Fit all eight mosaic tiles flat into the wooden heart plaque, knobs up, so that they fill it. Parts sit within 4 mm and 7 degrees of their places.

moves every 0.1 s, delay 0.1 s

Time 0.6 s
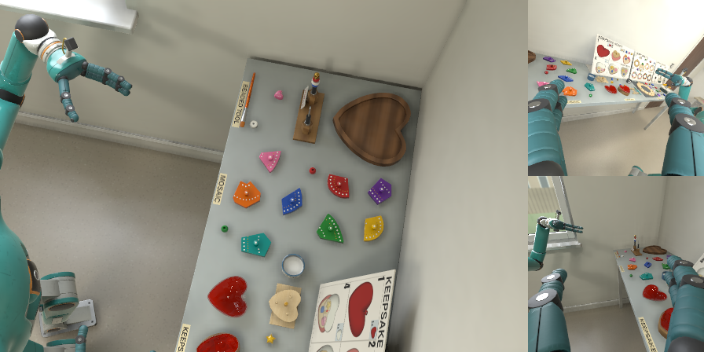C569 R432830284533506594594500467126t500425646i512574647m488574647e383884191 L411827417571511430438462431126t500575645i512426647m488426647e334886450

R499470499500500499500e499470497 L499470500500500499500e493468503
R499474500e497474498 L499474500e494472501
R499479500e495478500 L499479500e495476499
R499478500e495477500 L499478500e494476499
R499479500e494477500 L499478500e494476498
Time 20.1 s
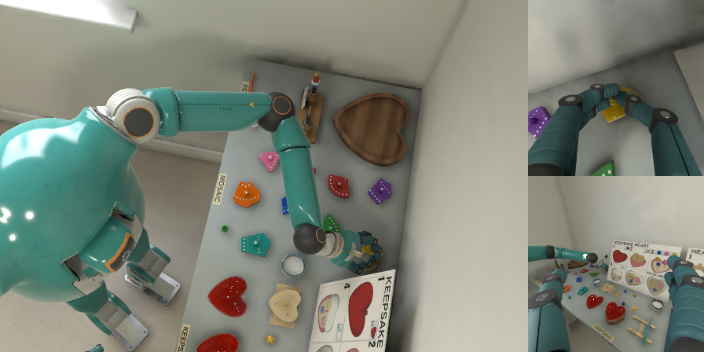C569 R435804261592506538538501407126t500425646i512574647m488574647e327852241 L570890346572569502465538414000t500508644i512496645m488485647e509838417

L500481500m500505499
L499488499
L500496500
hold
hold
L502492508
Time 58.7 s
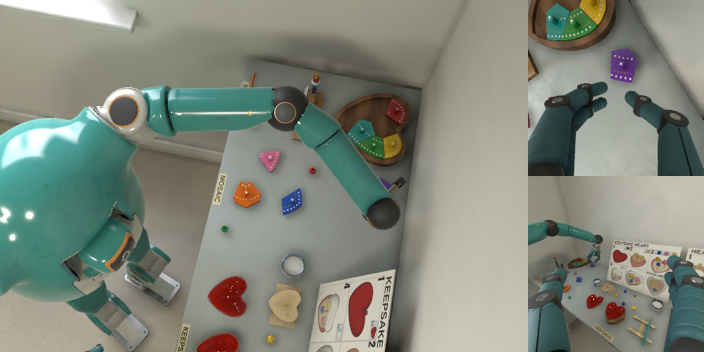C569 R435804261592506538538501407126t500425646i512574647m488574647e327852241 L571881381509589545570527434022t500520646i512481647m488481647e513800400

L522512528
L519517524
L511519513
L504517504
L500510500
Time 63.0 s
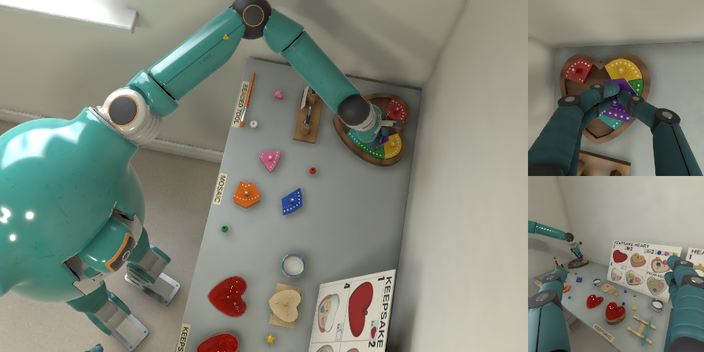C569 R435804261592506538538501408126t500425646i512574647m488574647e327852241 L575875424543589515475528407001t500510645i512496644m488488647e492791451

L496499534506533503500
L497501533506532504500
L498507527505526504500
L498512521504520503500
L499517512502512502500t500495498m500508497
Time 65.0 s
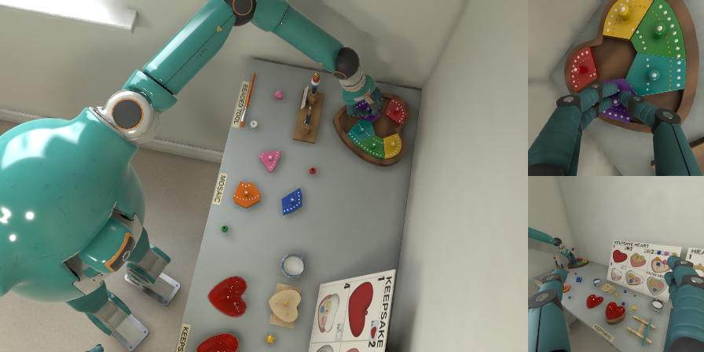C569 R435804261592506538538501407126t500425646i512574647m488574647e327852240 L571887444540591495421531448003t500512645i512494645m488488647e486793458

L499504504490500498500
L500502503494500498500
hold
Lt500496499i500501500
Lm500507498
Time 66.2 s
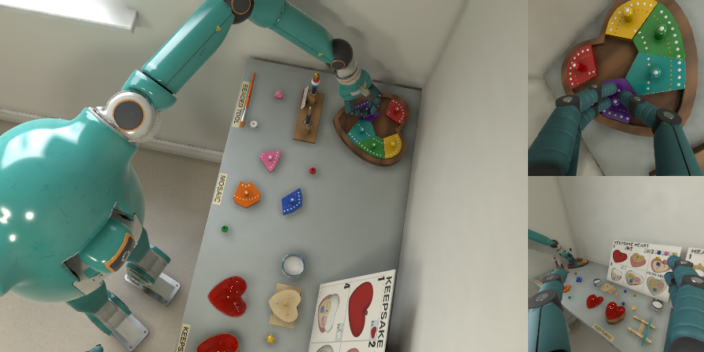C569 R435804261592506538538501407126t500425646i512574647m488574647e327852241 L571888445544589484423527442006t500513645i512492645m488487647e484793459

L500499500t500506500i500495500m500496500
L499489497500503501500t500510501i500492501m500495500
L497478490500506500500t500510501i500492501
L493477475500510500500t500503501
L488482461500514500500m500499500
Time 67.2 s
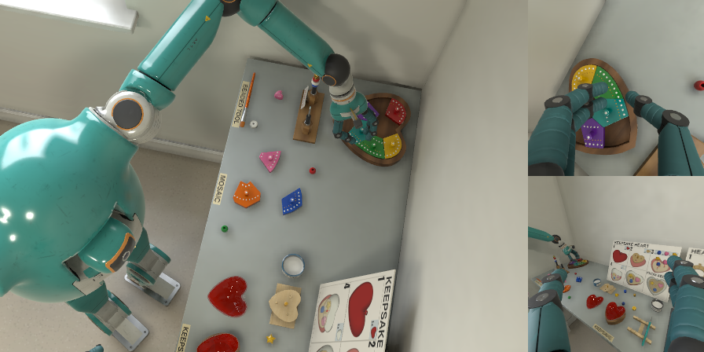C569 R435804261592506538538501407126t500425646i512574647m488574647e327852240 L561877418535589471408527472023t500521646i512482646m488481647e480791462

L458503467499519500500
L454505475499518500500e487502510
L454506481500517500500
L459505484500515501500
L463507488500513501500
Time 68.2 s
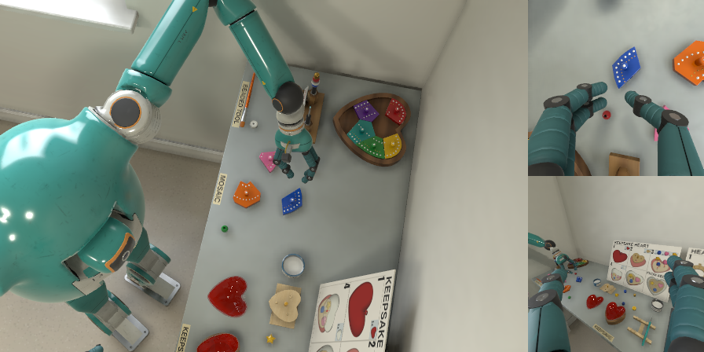C569 R435804261592506538538501407126t500425646i512574647m488574647e327852241 L524881396515589457406527522023t500520646i512481646m488481647e471790468

hold
L496505485
L493510472
L493515469
L494518474
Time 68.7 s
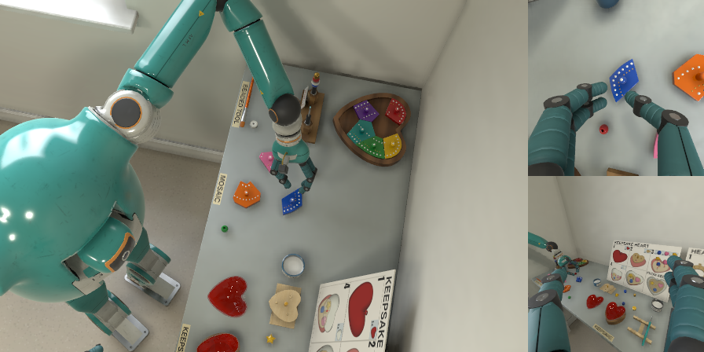C569 R435804261592506538538501407126t500425646i512574647m488574647e327852241 L522884388515589457406526522023t500520646i512481646m488481647e476790465

L496519485
L498517495
L500510500
hold
hold
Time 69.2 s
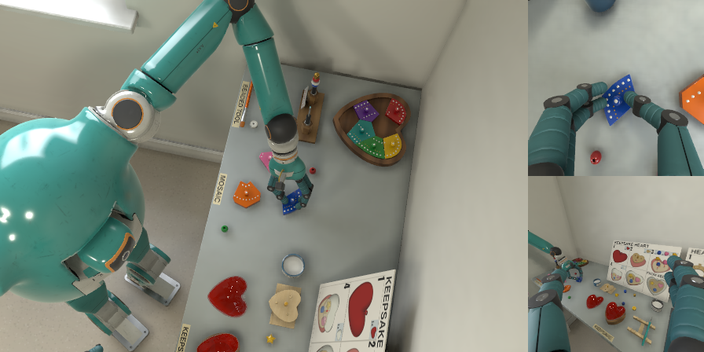C569 R434804261592506538538501407126t500425646i512574647m488574647e327852241 L521891382515589457406526522021t500519645i512481646m488481647e484792459

hold
L502501501t500497501i500504501m500505500
Lt500496501m500506500
L502502501i500505500
L502504501t500495500i500506499m500506499
L501504501t500495500i500506499m500501499
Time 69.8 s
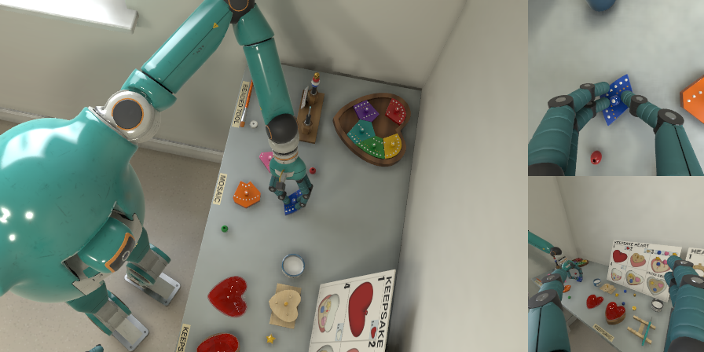C569 R435804261592506538538501407126t500425646i512574647m488574647e327852241 L521891382515589457406526522014t500515645i512483647m488484647e485792459

Li500506500
L501503501t500501501i500505500
L501503501i500505500m500501500
Li500505500m500501500
Lt500499500i500501499m500502499
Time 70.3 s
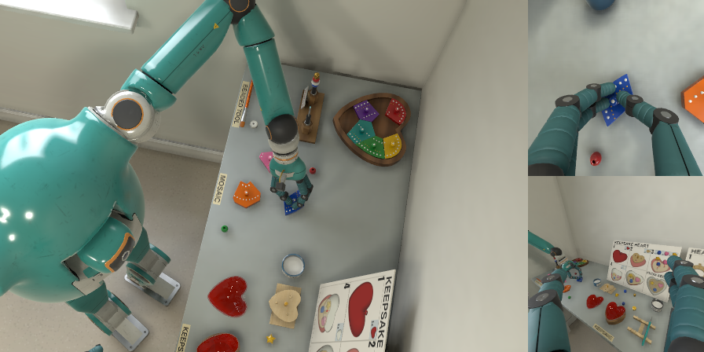C569 R434804261592506538538501407126t500425646i512574647m488574647e327852241 L521892382515589457406526522004t500509645i512492647m488484647e485792459

Lt500496498i500502498m500505498
Lt500493497i500504497m500507497
L501501501
L501499501t500495499m500507498
L501494501t500496499m500508498
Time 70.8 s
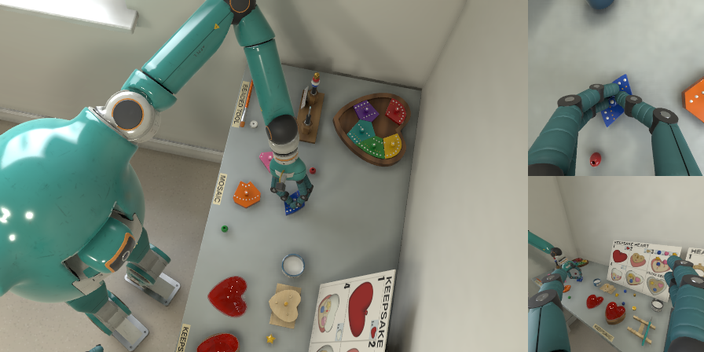C569 R435804261592506538538501407126t500425646i512574647m488574647e327852241 L521892382515589457406526522000t500507644i512496644m488484646e485792458

L500489501t500498500i500499501m500506499
L499484500t500501500i500497501m500504499
L500482500
L500488500t500499499
Lt500497499i500501500
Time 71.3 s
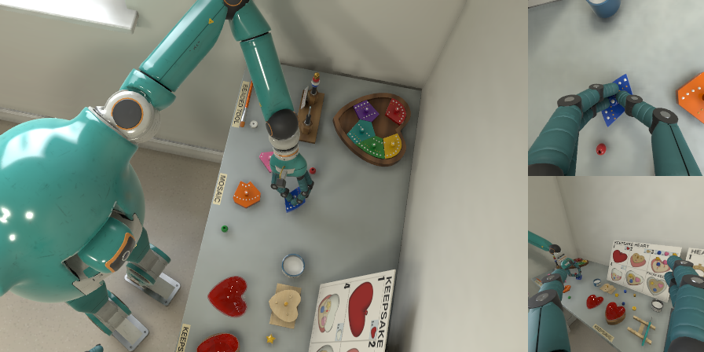C569 R435804261592506538538501407126t500425646i512574647m488574647e327852241 L521885382515589457406527522002t500509645i512495645m488485647e481791461

Li500501500
hold
L501498500500499500500
L503492504500492500500
L506486509500484500500
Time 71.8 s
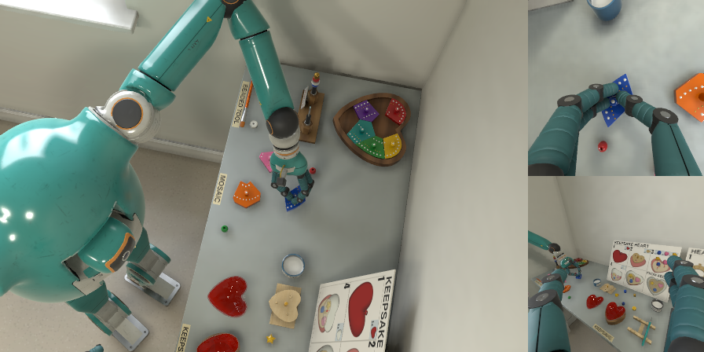C569 R435804261592506538538501407126t500425646i512574647m488574647e327852241 L521884383515589457406526522002t500509645i512495645m488485647e481791461

L508488514500476500500
L511494517500469500500e490501507
L513499519500465501500
L515499519500463500500t500497499m500504499
L514500520500462500500
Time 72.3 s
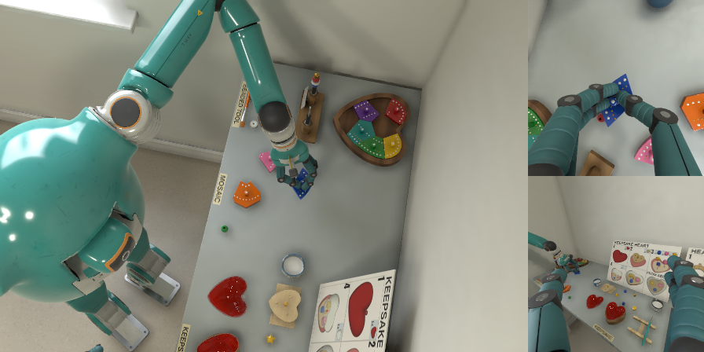C569 R435804261592506538538501407126t500425646i512574647m488574647e327852241 L527880391533589469407526475002t500509645i512495645m488485647e475790465

L514500519500463500500i500501500
L515500519500463500500i500500501
L515500519500463500500t500498499
L515500520500463500500
L515499520500463500500i500500499
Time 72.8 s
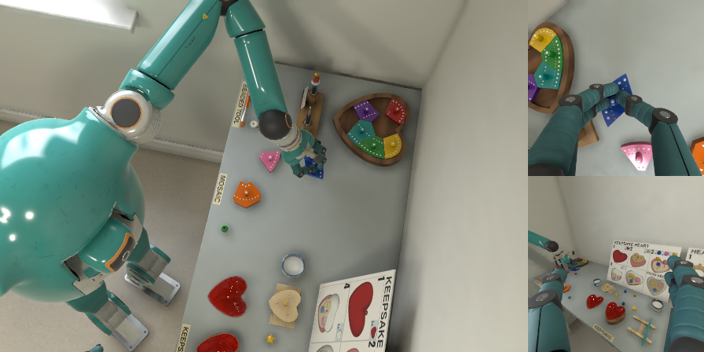C569 R435804261592506538538501407126t500425646i512574647m488574647e327852241 L535879402546589498445527421002t500508645i512495646m488485647e480790462

L516499520500463501500t500497499
L516500520500463501500
L516500520501463501500
L516499521502463502500
Re499500500 L516498521502463503500e517500480
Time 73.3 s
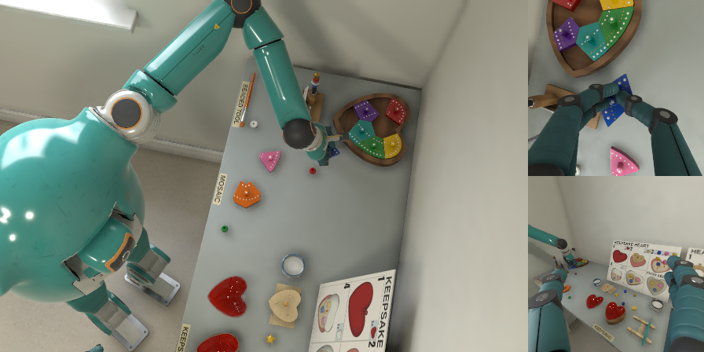C569 R435804261592506538538501407126t500425646i512574647m488574647e327852241 L544879415535589528510527404001t500508645i512495645m488485647e489792455

L516498521502463503500e518500478
L516497520503464503500
L515498521504464504500
L516498521504464503500
L516499521505465503500
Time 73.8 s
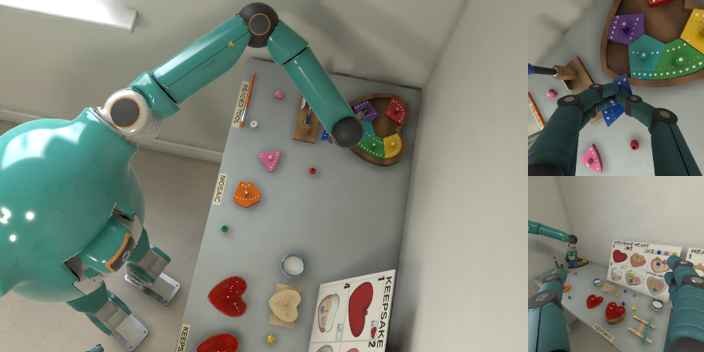C569 R435804261592506538538501407126t500425646i512574647m488574647e327852240 L551878427502589546568533434001t500508645i512495645m488485647e499793443

L515500521505466503500
L514501520505468502500
L513502518505472500500
L511504515504477500500
L507510511503485500500
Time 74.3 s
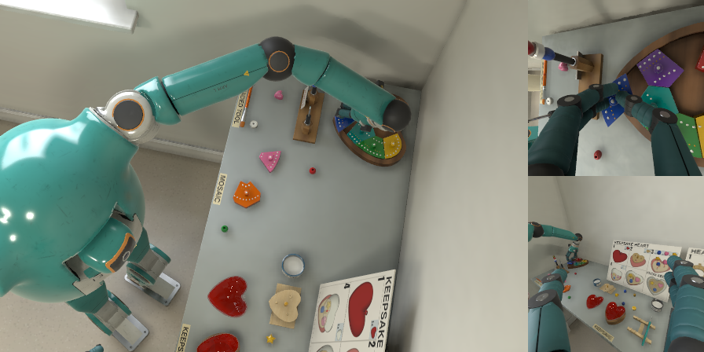C569 R435804261592506538538501407126t500425646i512574647m488574647e327852240 L558878438468584544591540489001t500508645i512495645m488485647e508803428

L503515506502492499500
L501510503501497499500
L501503501
hold
hold
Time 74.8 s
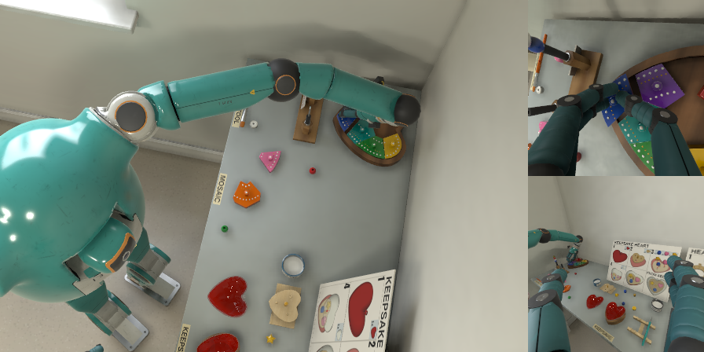C569 R435804261592506538538501407126t500425646i512574647m488574647e327852240 L560883441462583541592540505001t500508645i512495645m488485647e511811422

L504503501503501498500
L507507501505501497500
L504508500504501498500
L501507500
L501504500
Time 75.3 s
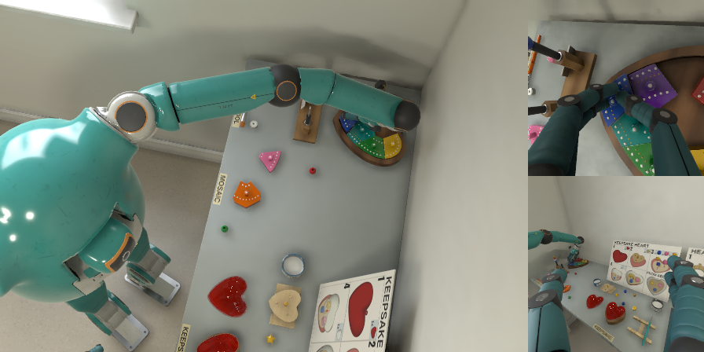C569 R435804261592506538538501407126t500425646i512574647m488574647e327852240 L562885441465582546593537506001t500508645i512495645m488485647e512813420

L502503499
L501504499498500497500
L499504501495500494500
L497503503493500492500i500501500m500506498
L497503502493500492500
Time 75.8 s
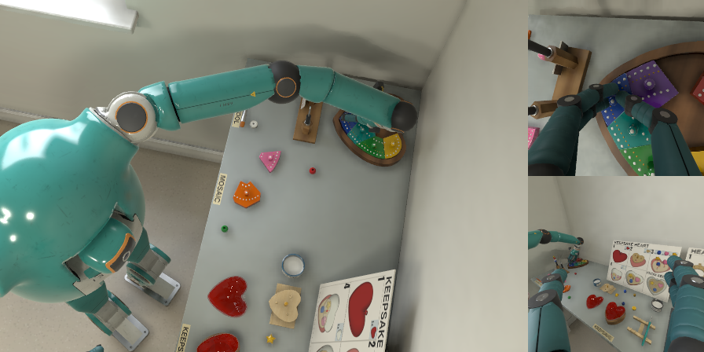C569 R435804261592506538538501407126t500425646i512574647m488574647e327852240 L562888441469584543594533504001t500508645i512495645m488485647e511812424

L498501501495500495500
hold
hold
hold
L500501500500498500500t500498499m500504498
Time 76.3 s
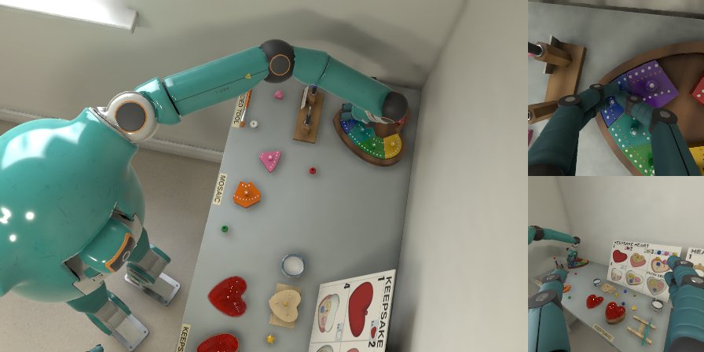C569 R435804261592506538538501407126t500425646i512574647m488574647e327852240 L561888442475589537597526502001t500508645i512496645m488485647e508807431

L500501500500497500500t500499500m500501500
Lt500501500i500499500m500499500
Lt500503500i500497500m500498500
Lt500504500i500496500m500497500
Lt500504500i500496500m500497500
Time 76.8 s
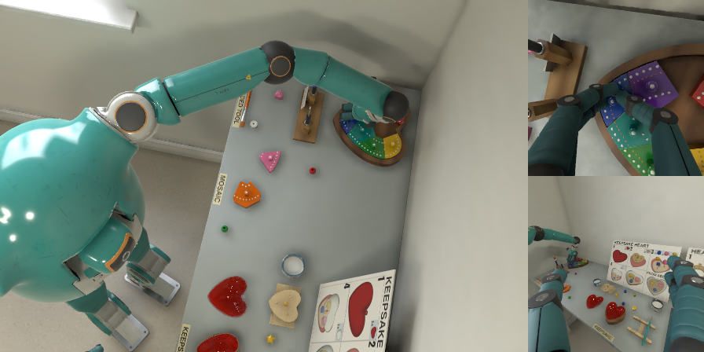C569 R435804261592506538538501407126t500425646i512574647m488574647e327852240 L561888442475589537597525505003t500509644i512494645m488483647e508807431

L500498499t500505501i500496500m500496500
L497488496500502500500t500512501i500490501m500496499
L493477489501504501500i500490501m500499499e495479505
L485478474501506501500t500506501m500501500
L477484460502507501500i500496501
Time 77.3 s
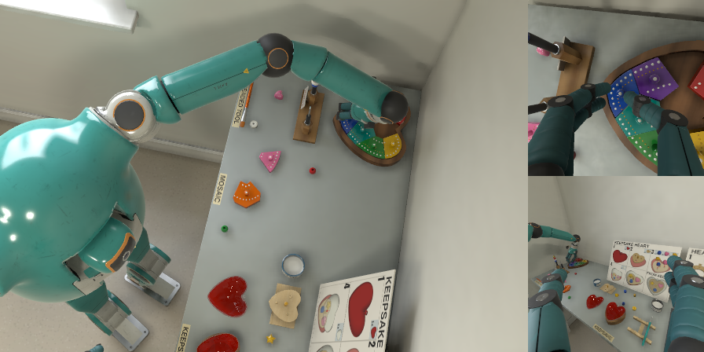C569 R435803261592506538538501408126t500425646i512574647m488574647e327852240 L559882438476589538597526501021t500520645i512484646m488479646e507803432

L473489453502507501500
L472492450502508501500i500499501
L470493449502508502500
L468494450503508502500
L465496453502508501500e505493484
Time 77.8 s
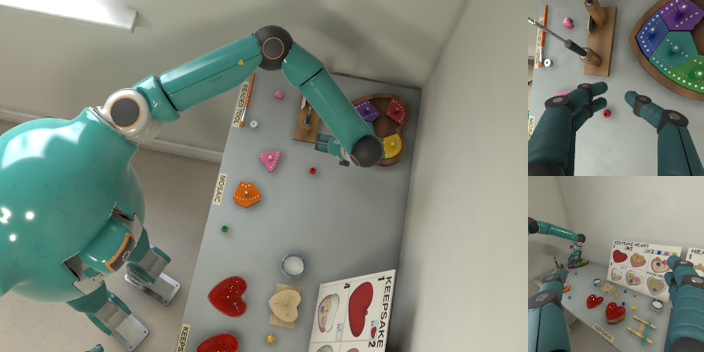C569 R435804261592506538538501407126t500425646i512574647m488574647e327852240 L544877411481587545595528487022t500520646i512481647m488481647e505795432

L461498457502508501500
L456500461502508501500
L452502465502508501500
L450504470503508501500
L449506474503508501500e506499476
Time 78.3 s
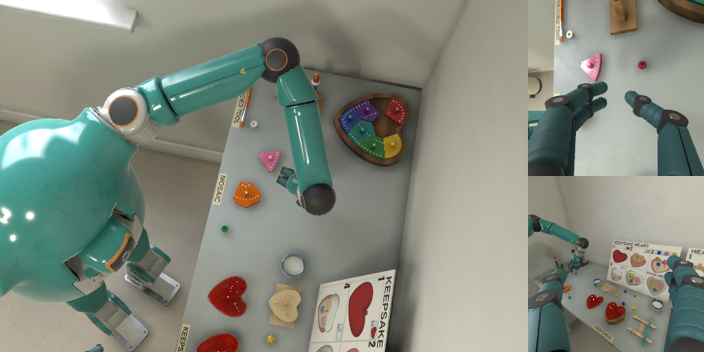C569 R435804261592506538538501407126t500425646i512574647m488574647e327852240 L521876389489585552592529473022t500520646i512481647m488481647e508793423

L448507477502507501500e505500474
L449507479502507501500e505502471
L454506482502507501500
L461506484502506501500
L469504487501504501500
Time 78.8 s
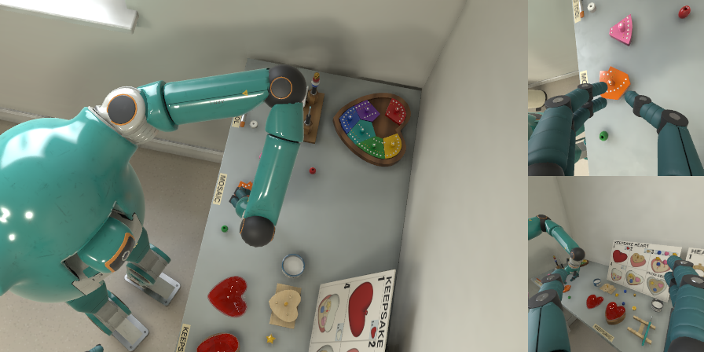C569 R435804261592506538538501407126t500425646i512574647m488574647e327852241 L494880377496582557587531461022t500520646i512481647m488481647e511794408

L476503490501503501500
L487502495
hold
hold
hold
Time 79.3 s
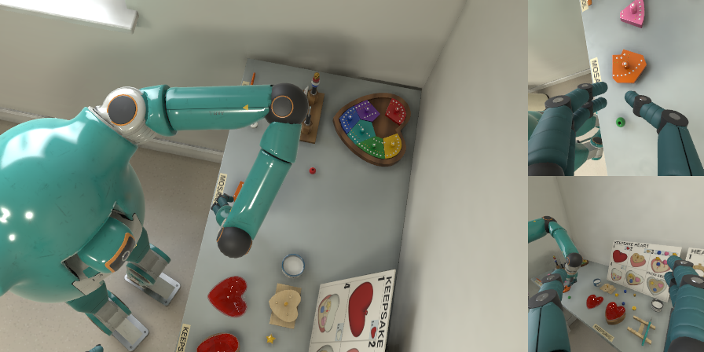C569 R435804261592506538538501407126t500425646i512574647m488574647e327852241 L486881373498581558585532458022t500520646i512481647m488481647e512796399

hold
L505501510
L511502520
L514506527
L514509528
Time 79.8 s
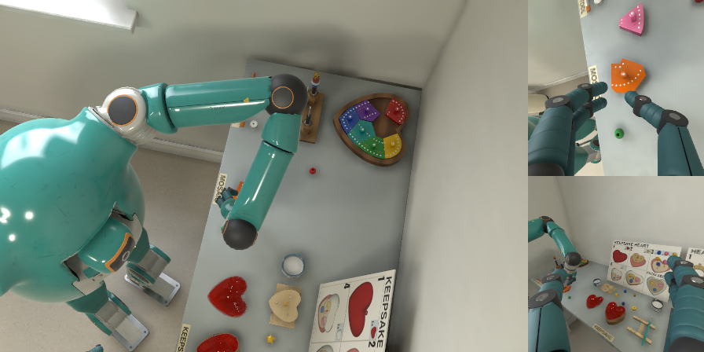C569 R435804261592506538538501407126t500425646i512574647m488574647e327852241 L489882379498582558585532459022t500520646i512481647m488481647e512795404

L511513522
L508516514e500504509
L504516507
L502512502
L500506500
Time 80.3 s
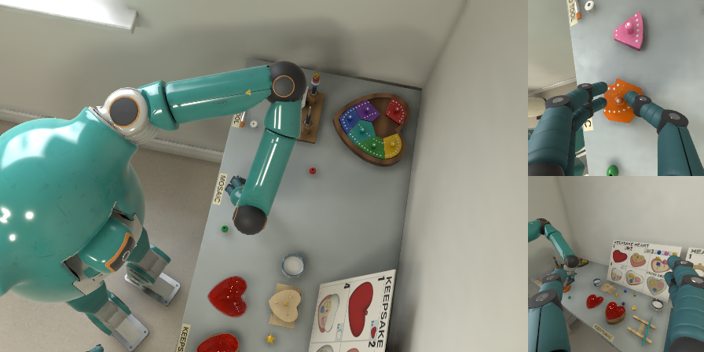C569 R435804261592506538538501407126t500425646i512574647m488574647e327852241 L493889388497581558585532459022t500520646i512481647m488481647e512798413

hold
hold
L500501500
Lt500495500i500505500m500505500
L499499500t500495500i500506500m500506500
Lt500495500i500506500
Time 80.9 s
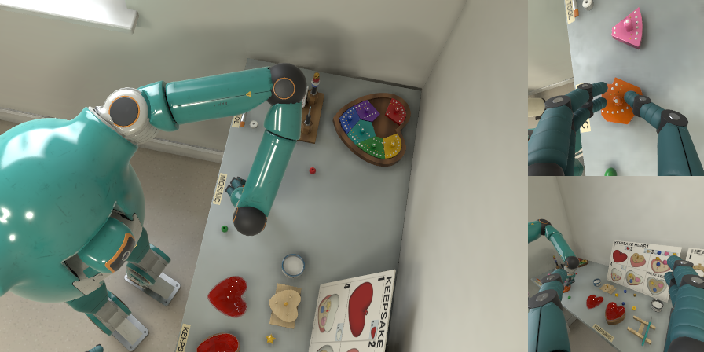C569 R435804261592506538538501407126t500425646i512574647m488574647e327852241 L493890388498581558585532458021t500519646i512482647m488481647e512799412

L500501500t500495500i500506500m500506500
L500505500t500495500i500506500m500506500
Lt500495500i500506500m500506500
L500503500t500501500i500506499m500501499
Lt500499499i500502499m500504498
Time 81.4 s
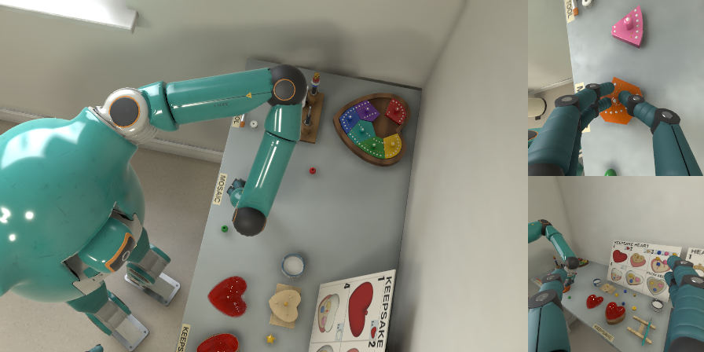C569 R435804261592506538538501407126t500425646i512574647m488574647e327852241 L493891388498581558585532459005t500511646i512491647m488488648e512799412

Lt500496498i500503498m500507497
Lt500493498i500504498m500509497
Lt500492498i500504498m500510497
Lt500493498
Lm500511496
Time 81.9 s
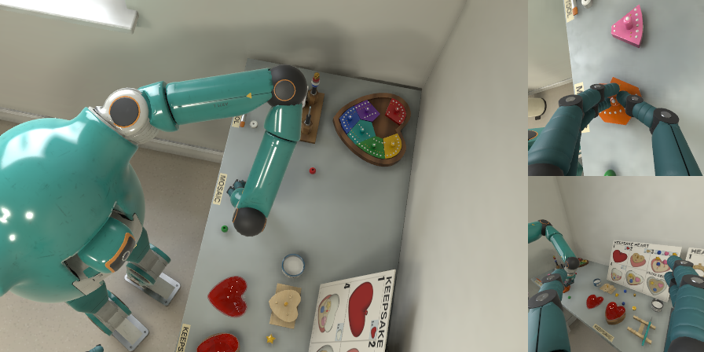C569 R435804261592506538538501407126t500425646i512574647m488574647e327852241 L493891388498581558585532459000t500509645i512497644m488487648e512800412

L499500501
L499499501t500495498
L500495500
L501489500t500497499i500499501m500509497
L500484500t500499499i500497501m500507497
L500482500
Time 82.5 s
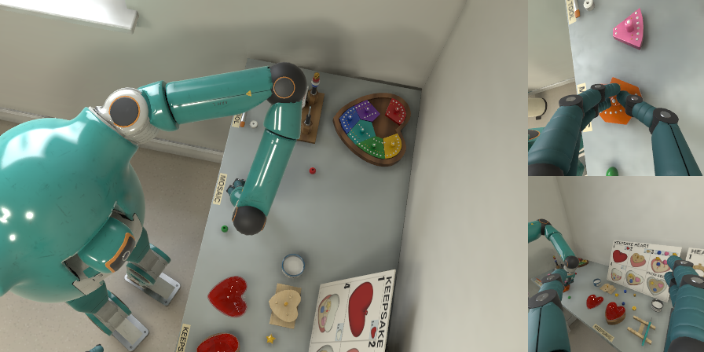C569 R435804261592506538538501407126t500425646i512574647m488574647e327852241 L493889388498582558585532458000t500510645i512497644m488487648e512798413

L500488499m500506498
hold
hold
L500500500
L501497501
